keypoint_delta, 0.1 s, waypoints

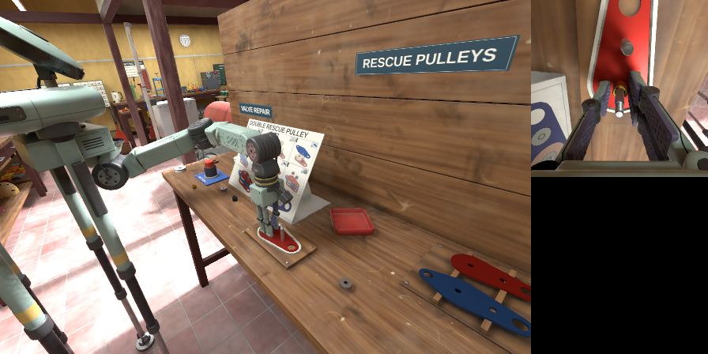R -20 431 575, 0 100 1, -74 1 -67, 24. Base. Camera 467, -4 42 91, 100 8 0

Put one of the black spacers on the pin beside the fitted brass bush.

R501500501502501501494500495 B500500500
